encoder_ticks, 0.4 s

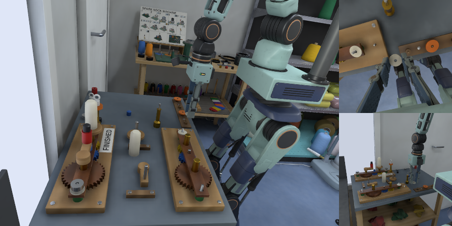R joints -22 29 -4 136 7 15 11, 340 104 87, 0 0 -100, 1 -100 0, 29. Torso joints 423. Base. Camera 572 824 447, -19 -87 -46, -98 14 15
1800,2377,2007,3600,2133,2215,2174,29,423,0,0,2048

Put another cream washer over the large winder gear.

1597,2387,1951,3488,2164,2324,2305,17,422,0,0,2048
